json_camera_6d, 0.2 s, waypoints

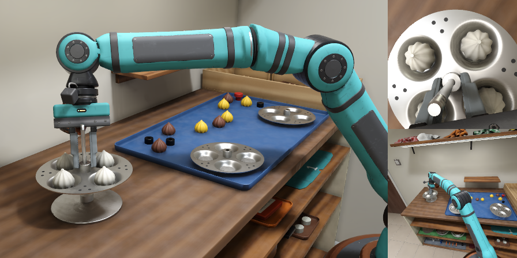R -228 69 900, 5 100 0, -98 5 -22, 23. Camera 492, 3 -93 -35
{"arm": {"position": [-0.228, 0.069, 0.900], "rotation": [0.215, -0.011, -0.977, -0.975, 0.052, -0.215], "gripper": 0.023}}

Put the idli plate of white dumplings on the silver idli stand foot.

{"arm": {"position": [-0.229, 0.100, 0.911], "rotation": [0.214, -0.010, -0.977, -0.975, 0.052, -0.214], "gripper": 0.014}}
